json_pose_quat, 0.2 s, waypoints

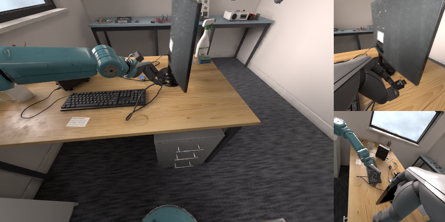R 552 -239 427, -19 18 -97, 68 73 0, 49, tips 15 3 125, 15 91 125, 6 44 74. L 643 -23 157, -8 -66 -74, -99 15 -2, 7, tips 16 -31 124, 15 -60 126, 7 -45 62. Base. Camera 221 -7 441, 65 -7 -75, -10 -99 0
{"right": {"position": [0.552, -0.239, 0.427], "rotation": [0.122, -0.363, -0.922, -0.050], "gripper": 0.049, "thumb": [0.015, 0.003, 0.125], "index": [0.015, 0.091, 0.125], "middle": [0.006, 0.044, 0.074]}, "left": {"position": [0.643, -0.023, 0.157], "rotation": [0.265, 0.606, -0.710, 0.241], "gripper": 0.007, "thumb": [0.016, -0.031, 0.124], "index": [0.015, -0.060, 0.126], "middle": [0.007, -0.045, 0.062]}, "base": [0.000, 0.000, 0.000]}

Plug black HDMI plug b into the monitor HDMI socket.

{"right": {"position": [0.554, -0.241, 0.426], "thumb": [0.016, 0.003, 0.124]}, "left": {"position": [0.644, -0.024, 0.156], "rotation": [0.266, 0.606, -0.710, 0.240], "gripper": 0.000, "thumb": [0.015, -0.044, 0.120], "index": [0.018, -0.047, 0.121]}, "base": [0.021, -0.015, 0.024]}
